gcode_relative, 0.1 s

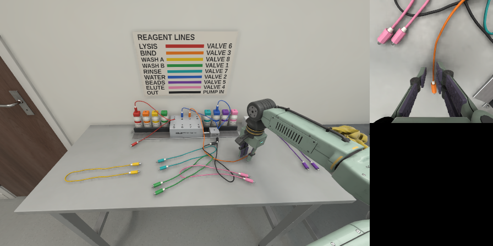R 696 -228 877, 4 -5 -100, 84 54 0, 23. Base. Head 6 36. Camera 243 9 1364, 81 8 -58, 10 -100 0

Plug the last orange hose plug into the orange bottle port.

G91 G1 X-0.1 Y-0.1 Z-1.5
